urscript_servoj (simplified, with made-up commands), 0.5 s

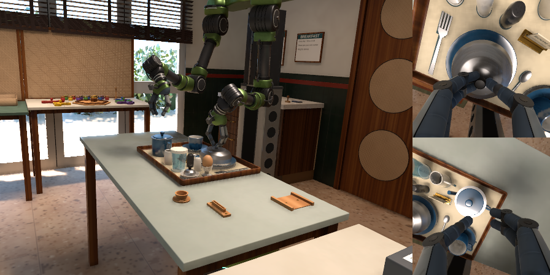R joints -22 21 92 43 -106 94, 537 44 207, 13 8 -99, 50 -87 0, 30, tips 0 -24 145, 12 23 147, -12 23 147. L joints 28 -14 115 40 -102 93, 361 295 98, -1 1 -100, 39 -92 -1, 11, tips 0 15 145, 12 -11 146, -12 -14 146. Torso joints 745. Base. Camera 1122 1476 448, -50 -84 -23, -86 50 5
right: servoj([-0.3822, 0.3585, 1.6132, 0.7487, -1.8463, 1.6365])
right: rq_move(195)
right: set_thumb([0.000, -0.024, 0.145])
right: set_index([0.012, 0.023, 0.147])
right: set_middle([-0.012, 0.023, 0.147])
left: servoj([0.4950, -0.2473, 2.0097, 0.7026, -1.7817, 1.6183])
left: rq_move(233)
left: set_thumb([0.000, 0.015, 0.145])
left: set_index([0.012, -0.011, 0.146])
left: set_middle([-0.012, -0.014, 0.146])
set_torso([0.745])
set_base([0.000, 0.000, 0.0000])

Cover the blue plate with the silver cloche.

right: set_thumb([0.000, -0.023, 0.145])
left: servoj([0.4968, -0.2502, 1.9738, 0.6974, -1.7527, 1.5913])
left: rq_move(234)
left: set_thumb([0.000, 0.017, 0.145])
left: set_index([0.012, -0.012, 0.146])
left: set_middle([-0.012, -0.015, 0.146])
set_base([0.000, 0.000, 0.0001])
